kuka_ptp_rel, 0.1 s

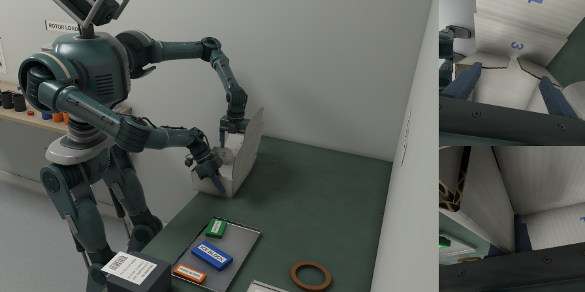R joints 72 1 -109 81 37 -68 97, 497 66 833, 56 3 -83, -5 100 1, 9. L joints 89 56 -113 101 84 -68 -39, 443 290 885, 0 1 -100, 100 8 0, 88. Torso joints 445. Base. Camera 984 -1062 1592, -37 82 -44, 91 42 3

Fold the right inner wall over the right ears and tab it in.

R: GRIP(6.6)
L: PTP_REL {A1 -0.01, A2 -0.38, A3 0.07, A4 -0.13, A5 0.03, A6 -0.12, A7 -0.03}
L: GRIP(80.3)
